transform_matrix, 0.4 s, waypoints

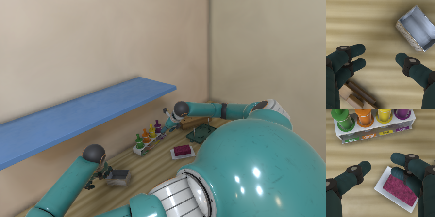R 520 -115 179, 60 -2 -80, 2 -100 4, 28, tips 0 -23 145, 12 22 146, -12 22 147. L 490 309 163, 47 2 -88, -2 -100 -3, 43, tips 0 30 145, 12 -30 147, -12 -29 147. Base. Camera -146 385 745, 72 -53 -45, -64 -76 -12
right matrix: 0.797 0.019 0.604 0.520 0.041 -0.999 -0.021 -0.115 0.602 0.042 -0.797 0.179; gripper: 0.028; thumb: 0.000 -0.023 0.145; index: 0.012 0.022 0.146; middle: -0.012 0.022 0.147
left matrix: 0.882 -0.022 0.471 0.490 -0.033 -0.999 0.015 0.309 0.470 -0.029 -0.882 0.163; gripper: 0.043; thumb: 0.000 0.030 0.145; index: 0.012 -0.030 0.147; middle: -0.012 -0.029 0.147
base: 0.000 0.000 0.000

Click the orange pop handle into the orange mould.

done
